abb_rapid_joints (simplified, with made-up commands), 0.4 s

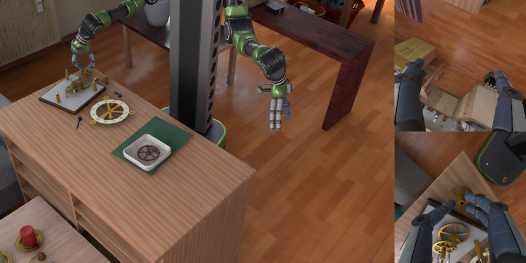R joints 13 -16 105 -25 -61 -136, 386 -329 847, -4 4 -100, -63 78 6, 16, tips 0 -17 145, 12 16 147, -12 16 147. L joints 41 35 73 -29 -110 -44, 532 685 1057, 33 34 -88, -94 6 -33, 126, tips 0 75 145, 12 -74 147, -12 -74 147. Torso joints 746. Base. Camera 1761 930 2073, -67 -32 -67, -46 89 4
T_ROB_R: MoveAbsJ [13.3,-15.9,104.9,-24.8,-61.0,-135.5], v10, fine, tool0;
T_ROB_R: g_MoveTo 15.9;
T_ROB_R: Set_thumb [0.0,-17.1,145.3];
T_ROB_R: Set_index [11.5,16.1,146.6];
T_ROB_R: Set_middle [-11.5,15.8,146.5];
T_ROB_L: MoveAbsJ [40.9,35.3,73.4,-29.2,-110.1,-43.7], v10, fine, tool0;
T_ROB_L: g_MoveTo 126.1;
T_ROB_L: Set_thumb [0.0,75.2,145.4];
T_ROB_L: Set_index [11.5,-74.1,146.5];
T_ROB_L: Set_middle [-11.5,-74.1,146.5];
Set_torso [746.5];
Set_base [0.0,0.0,0.0];

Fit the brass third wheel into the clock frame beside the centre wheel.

T_ROB_R: MoveAbsJ [13.4,-15.9,104.2,-25.0,-60.2,-135.2], v20, fine, tool0;
T_ROB_R: g_MoveTo 8.4;
T_ROB_R: Set_thumb [0.0,-13.1,145.3];
T_ROB_R: Set_index [11.5,11.6,146.6];
T_ROB_R: Set_middle [-11.5,11.3,146.5];
Set_base [0.0,-0.1,0.0];
